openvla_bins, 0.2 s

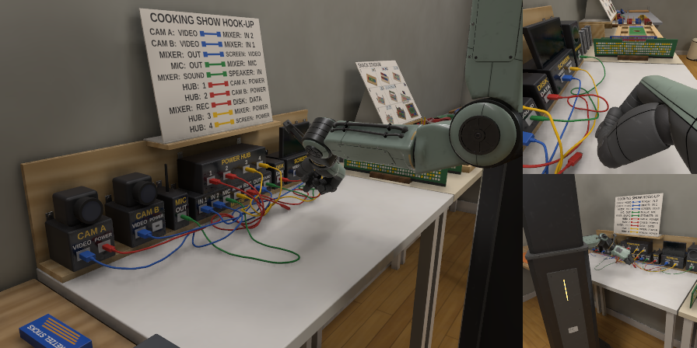R 120 38 1145, -39 66 64, 74 -19 64, 0, tips 40 66 102, 22 64 151, 7 54 100, -14 50 95. Base. Camera 426, -1 -96 -27

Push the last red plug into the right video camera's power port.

128 128 128 128 128 128 0 129 129 128 129 124 127 128 128 126 128 128 128 128 128 128
